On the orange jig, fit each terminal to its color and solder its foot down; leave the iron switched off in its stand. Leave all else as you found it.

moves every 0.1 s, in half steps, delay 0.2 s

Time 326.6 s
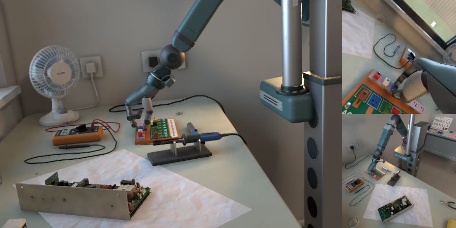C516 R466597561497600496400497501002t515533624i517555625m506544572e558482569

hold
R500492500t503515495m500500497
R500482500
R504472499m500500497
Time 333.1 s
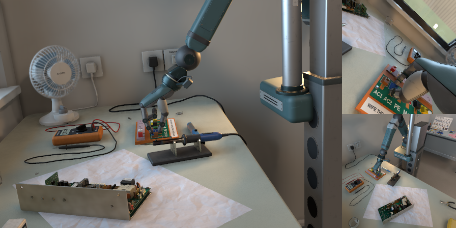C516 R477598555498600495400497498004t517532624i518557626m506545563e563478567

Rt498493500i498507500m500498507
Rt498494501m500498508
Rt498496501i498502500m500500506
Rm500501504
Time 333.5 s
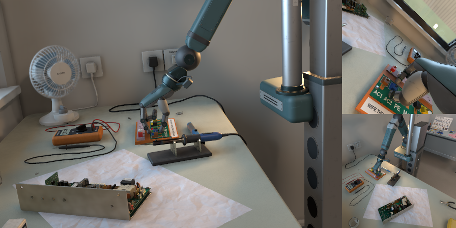C516 R477598555498600495400497498013t516526624i517565625m506543568e563478567

Rm500500502
Rt498498500m500500502
R500500500
R500492500
R500482500t499499500
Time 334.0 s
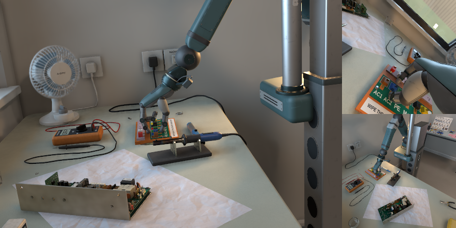C516 R477598555498600495400498498015t515525624i515566625m507543573e563478567

R500472500502498500500t501504500
R496470499
R484476498504494501500
R474486497508488501500
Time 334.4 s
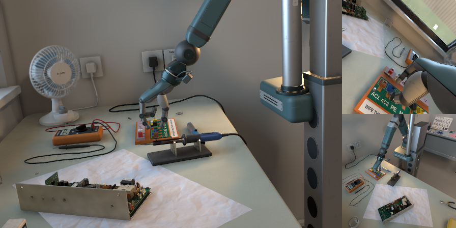C516 R477594555498600495400497497016t514524624i515566625m507543574e565477567

R469494494510486501500
R469500494510486501500
R474502495508490501500
R482502496506492501500
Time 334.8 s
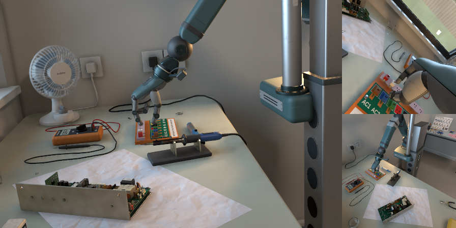C516 R472591555497600501401497490012t515527624i515566625m507543574e564477567

R490500499
hold
hold
hold
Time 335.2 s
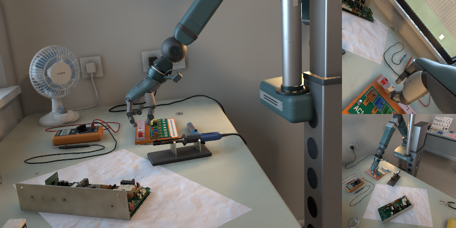C516 R468591554497600505401498483012t515527624i515566625m507543574e562479566

R494508499
R488518498
R490524499
R496524499t500505500i500495500
R500516502t500504499i500496499
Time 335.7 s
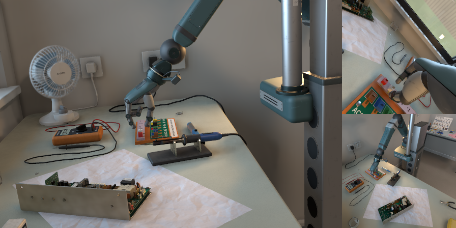C516 R466593554497600505401497484012t515527624i515566625m507543574e560481566

R500508502t500504500i500496500
Rt501505499i501495499
Rt500501500i500499500
Rt500504499i500496499m500501499
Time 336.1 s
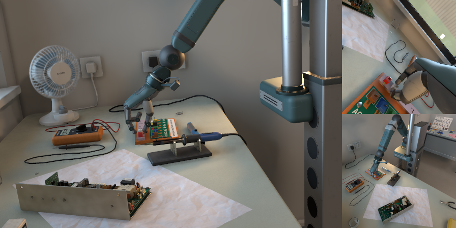C516 R466597554497600505401497484006t515531624i515562625m507543574e558483566

Rt501508498i501493498m500500497
Rt501514495i502487495
Rt501514495i502487495m500500497
Rt501515495m500500497
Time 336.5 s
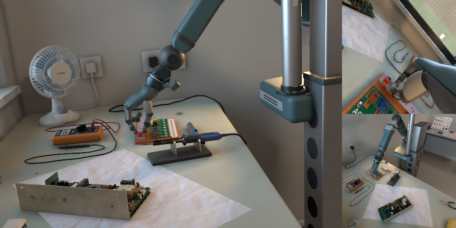C516 R466597554497600505401497484003t515533624i516558624m507544573e558483566

Rm500500497
Rm500500497
Rm500500497
Rm500500497
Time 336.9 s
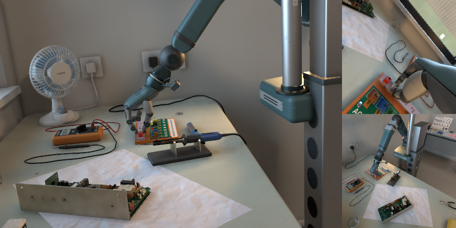C516 R466597554497600505401497484001t515534623i516557624m507544570e558483566

R500498500
R500492500m500500497
R500482500
R501472504
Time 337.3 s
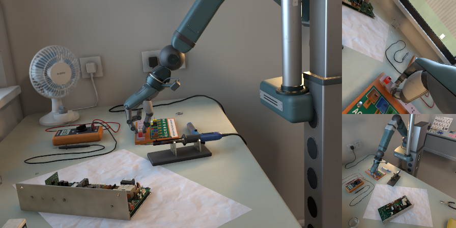C516 R466597554497600505401497484001t515535623i516557624m507544566e558483566

R504468515500502500500m500501499
R511472540502504498500
R518480567504506499500
R525488590506510501500
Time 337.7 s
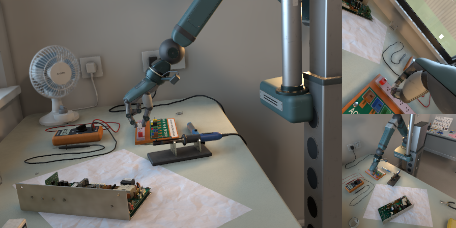C516 R466591555496600505401497484001t515535623i516557624m507544564e561480567

R525496602506512501500
R525506600506512499500
R522514592506512499500
R518522567
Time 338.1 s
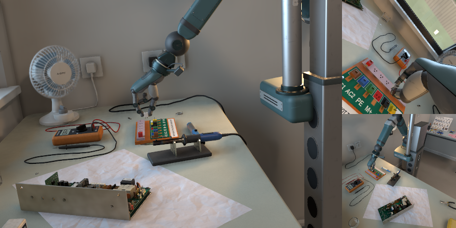C516 R471588573497600509400498491001t515535623i516557624m507545563e565476573

R511528542502504500500t503514496
R503526521502502500500
R501518508
R502510502
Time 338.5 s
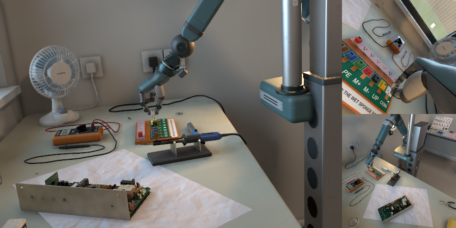C516 R475593587498599512400498497001t515535623i516557624m507545563e565477578

hold
hold
hold
R500502500
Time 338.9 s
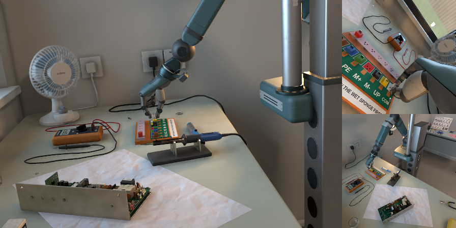C516 R475596588498599513400498497001t515535624i516557624m507545563e563478578

R502506498
R502506498
R502502500
R502502502
R500502502
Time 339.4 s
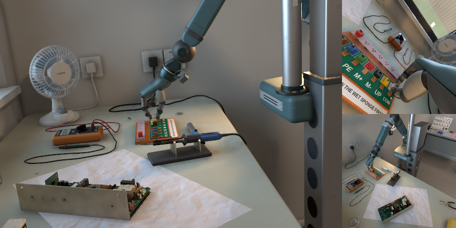C516 R475596588498599513400498497001t515535624i516557624m507545563e563478578

hold
R498502498
hold
R502502498
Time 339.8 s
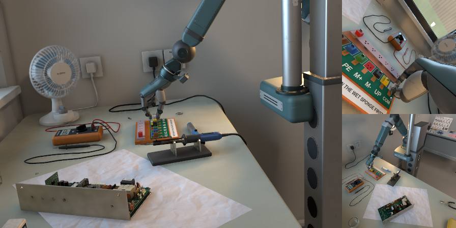C516 R475596588498599513400498497001t515535624i516557624m507545563e563478578

R502504500
R500506500
R500508502
R502512500
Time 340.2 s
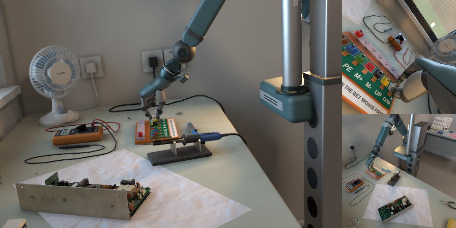C516 R475597588498599513400498497001t515535624i516558624m507545563e563479578

hold
hold
hold
R502500500
